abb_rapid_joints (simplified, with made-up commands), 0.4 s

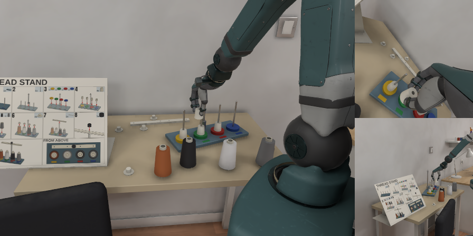R joints 29 5 135 3 0, 450 -196 944, 0 0 -100, 87 -49 0, 20, tips 15 31 124, 24 65 126, 7 66 125. Torso joints 580. Base. Camera 22 497 1309, 54 -72 -44, -79 -61 3
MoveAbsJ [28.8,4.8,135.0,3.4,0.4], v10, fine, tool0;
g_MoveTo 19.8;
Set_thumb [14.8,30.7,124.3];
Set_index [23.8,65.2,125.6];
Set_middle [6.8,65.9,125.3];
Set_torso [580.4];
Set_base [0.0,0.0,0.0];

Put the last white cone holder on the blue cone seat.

MoveAbsJ [41.9,6.8,127.1,8.9,-0.4], v300, fine, tool0;
g_MoveTo 5.1;
Set_thumb [15.3,38.5,122.3];
Set_index [22.9,60.5,124.6];
Set_middle [6.7,61.8,124.1];
Set_base [-0.1,0.0,0.0];
